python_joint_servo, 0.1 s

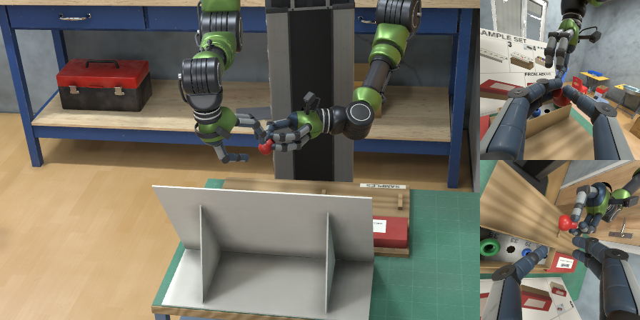R joints 4 18 85 2 -109 -121, 514 -169 195, -37 60 -71, -29 65 70, 37, tips 0 -28 146, 12 27 147, -12 26 146. L joints -27 -6 73 109 -64 -29, 454 -120 180, 70 -71 7, -71 -70 7, 5, tips 0 12 144, 12 -5 143, -12 -16 147. Torso joints 816. Base. Camera 2076 -109 1074, -86 -5 -50, -2 100 -7
right.servo_j([0.073, 0.318, 1.481, 0.037, -1.899, -2.119])
right.gripper.move(0.037)
right.move_thumb(0.000, -0.028, 0.146)
right.move_index(0.012, 0.027, 0.147)
right.move_middle(-0.012, 0.026, 0.146)
left.servo_j([-0.464, -0.104, 1.267, 1.905, -1.122, -0.502])
left.gripper.move(0.005)
left.move_thumb(0.000, 0.012, 0.144)
left.move_index(0.012, -0.005, 0.143)
left.move_middle(-0.012, -0.016, 0.147)
torso.move(0.816)
base.move(0.000, 0.000, 0.000)

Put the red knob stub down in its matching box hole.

right.servo_j([0.133, 0.297, 1.475, 0.256, -1.930, -2.049])
right.move_thumb(0.000, -0.028, 0.145)
left.servo_j([-0.441, -0.104, 1.203, 2.092, -1.238, -0.649])
left.gripper.move(0.000)
left.move_thumb(0.000, 0.005, 0.141)
left.move_index(0.012, -0.004, 0.143)
left.move_middle(-0.012, -0.002, 0.142)
